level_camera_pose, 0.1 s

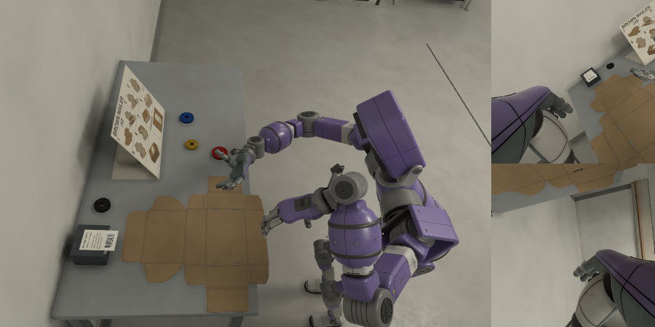R 15 967 768, -71 -60 -38, 13 41 -90, 96, tips 15 -12 123, 21 106 124, 4 106 125, -13 107 122. L 201 848 501, 0 100 0, 100 0 4, 96, tips 15 12 123, 21 -106 124, 4 -106 125, -13 -107 122. Base. Camera 2054, 8 77 63, 99 -11 0
R504742442429440462513541410096t500500500i500500500m500500500r500500500 L550712375500600500600500504096t500500500i500500500m500500500r500500500 B500500500

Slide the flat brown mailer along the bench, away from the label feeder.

R493765446402482487510514401096
